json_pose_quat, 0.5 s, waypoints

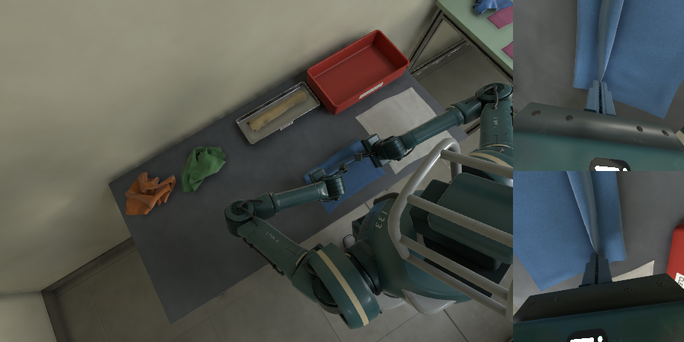R 342 -182 20, 34 1 -94, 94 -1 34, 2. L 337 41 21, 33 -2 -94, -94 0 -33, 2. Base. Camera 149 299 1133, 30 -8 -95, -51 -85 -9
{"right": {"position": [0.342, -0.182, 0.020], "rotation": [0.119, 0.699, 0.694, 0.124], "gripper": 0.002}, "left": {"position": [0.337, 0.041, 0.021], "rotation": [0.114, -0.695, 0.699, -0.125], "gripper": 0.002}, "base": [0.000, 0.000, 0.000]}

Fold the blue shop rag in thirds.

{"right": {"position": [0.353, -0.182, 0.019], "rotation": [0.112, 0.701, 0.695, 0.117], "gripper": 0.001}, "left": {"position": [0.347, 0.041, 0.021], "rotation": [0.107, -0.696, 0.700, -0.118]}}
